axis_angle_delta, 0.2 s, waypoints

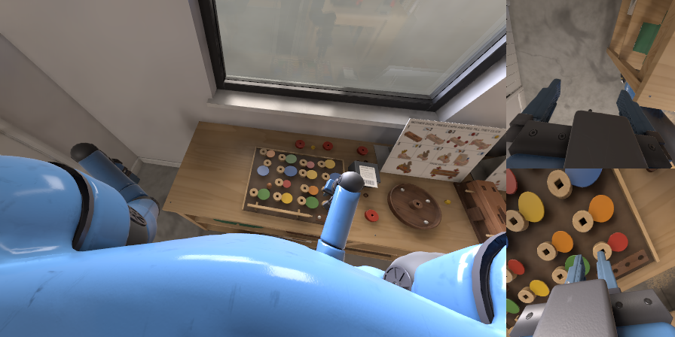R 408 -301 902, 16 -7 -98, -41 -91 0, 23. L 341 659 918, 0 0 -100, 0 -100 0, 94. Base. Camera 94 10 1650, 47 7 -88, 15 -99 0

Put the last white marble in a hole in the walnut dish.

right position: 0.0 0.0 0.0
left position: 0.0 0.0 0.0
base: 0.1 0.4 0.1
